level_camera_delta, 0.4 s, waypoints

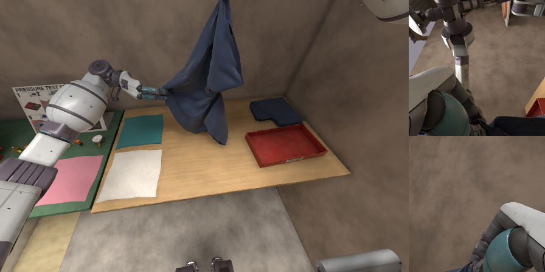R 57 27 546, -33 87 37, -58 -50 64, 0, tips 21 45 153, 26 62 154, 9 55 79. L -177 349 520, 88 39 27, -41 33 85, 0, tips 20 -46 154, 30 -64 155, 5 -61 154. Base. Camera 695, 0 77 64, 100 0 0

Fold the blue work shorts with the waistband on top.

R530515495499501499500t504530488i504473486m500500500 L480460500478490499500t505467486i499523489m502509496 B500500500
